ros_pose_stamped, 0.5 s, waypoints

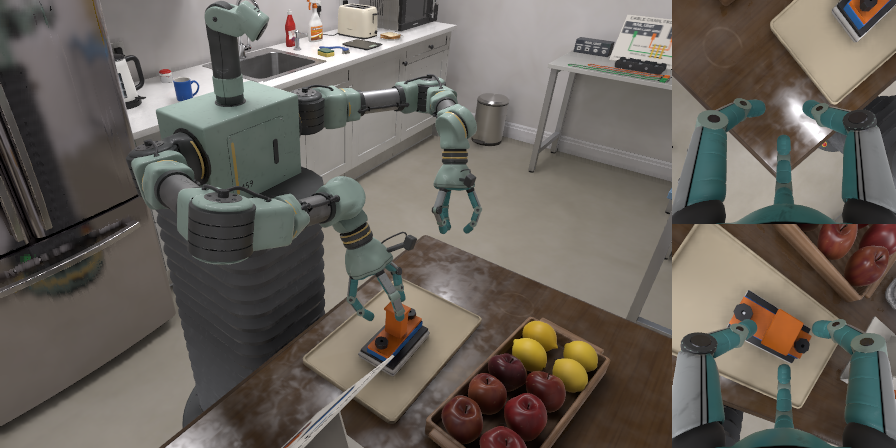R 507 -37 117, 49 5 -87, 9 -100 -1, 70, tips 0 -43 147, 37 23 146, -36 21 146. L 473 269 140, 27 -33 -90, -22 -94 27, 49, tips 0 33 146, 28 -17 147, -28 -17 146. Base. Camera 910 -665 798, -55 63 -55, 76 65 -1
right_pose: {position: {x: 0.5071, y: -0.0372, z: 0.1168}, orientation: {x: -0.967, y: -0.043, z: -0.252, w: 0.014}}
right_gripper: {position: 0.0697}
right_thumb: {thumb_x: 0.0000, thumb_y: -0.0428, thumb_z: 0.1469}
right_index: {index_x: 0.0372, index_y: 0.0227, index_z: 0.1456}
right_middle: {middle_x: -0.0364, middle_y: 0.0213, middle_z: 0.1459}
left_pose: {position: {x: 0.4726, y: 0.2695, z: 0.1402}, orientation: {x: 0.972, y: -0.089, z: 0.155, w: 0.155}}
left_gripper: {position: 0.0494}
left_thumb: {thumb_x: 0.0000, thumb_y: 0.0326, thumb_z: 0.1463}
left_index: {index_x: 0.0282, index_y: -0.0165, index_z: 0.1466}
left_middle: {middle_x: -0.0282, middle_y: -0.0166, middle_z: 0.1462}
base: {forward: 0.0000, left: 0.0000, turn_left: 0.000}

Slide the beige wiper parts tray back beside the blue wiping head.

right_pose: {position: {x: 0.4575, y: -0.0699, z: 0.2033}, orientation: {x: -0.967, y: -0.043, z: -0.251, w: 0.014}}
right_gripper: {position: 0.0642}
right_thumb: {thumb_x: 0.0000, thumb_y: -0.0396, thumb_z: 0.1460}
right_index: {index_x: 0.0347, index_y: 0.0199, index_z: 0.1466}
right_middle: {middle_x: -0.0344, middle_y: 0.0203, middle_z: 0.1469}
left_pose: {position: {x: 0.4726, y: 0.2687, z: 0.1407}, orientation: {x: 0.972, y: -0.089, z: 0.155, w: 0.155}}
left_gripper: {position: 0.0492}
left_thumb: {thumb_x: 0.0000, thumb_y: 0.0328, thumb_z: 0.1463}
left_index: {index_x: 0.0283, index_y: -0.0162, index_z: 0.1465}
left_middle: {middle_x: -0.0283, middle_y: -0.0168, middle_z: 0.1461}
base: {forward: -0.0001, left: -0.0001, turn_left: 0.000}
